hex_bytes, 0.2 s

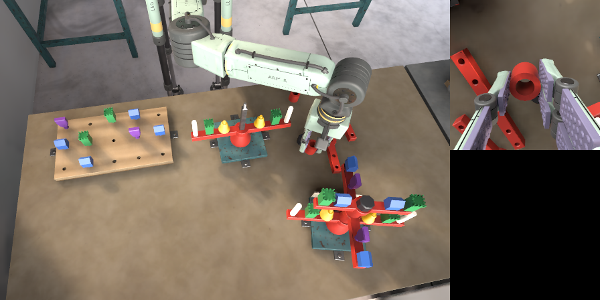R 244 695 374, 0 100 0, -93 0 36, 28. Camera 776, 2 89 46, 100 -2 0

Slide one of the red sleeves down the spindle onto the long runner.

8189335CA8058088CCFFF
